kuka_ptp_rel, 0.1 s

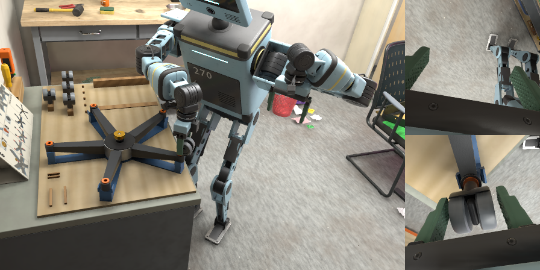R joints 115 -14 -87 55 -91 93 144, 514 129 129, 1 -1 -100, -97 -25 -1, 62. L joints 155 87 -96 129 -65 115 -132, 297 398 275, 0 0 -100, 0 -100 0, 110. Torso joints 431. Base. Camera 1402 679 930, -72 -39 -58, -53 84 9

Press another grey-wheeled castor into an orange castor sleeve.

R: PTP_REL {A1 0.00, A2 -0.01, A3 0.00, A4 -0.05, A5 0.00, A6 0.00, A7 -0.05}
